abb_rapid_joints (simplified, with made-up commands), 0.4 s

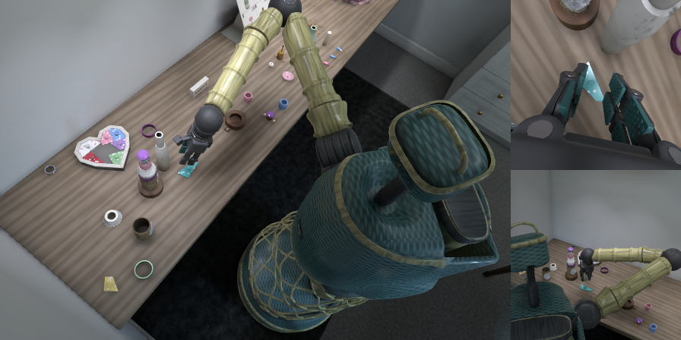R joints 140 69 38 138 82 68 -118, 551 -308 103, 29 1 -96, 6 -100 1, 34. Torso joints 532. Base. Camera 538 295 1154, -19 -45 -87, -98 8 17
MoveAbsJ [139.6,69.2,38.3,138.5,82.0,67.6,-117.7], v10, fine, tool0;
g_MoveTo 33.9;
Set_torso [532.2];
Set_base [0.0,0.0,0.0];

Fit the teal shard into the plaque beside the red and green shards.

MoveAbsJ [138.8,68.8,38.1,138.5,81.4,66.6,-117.2], v20, fine, tool0;
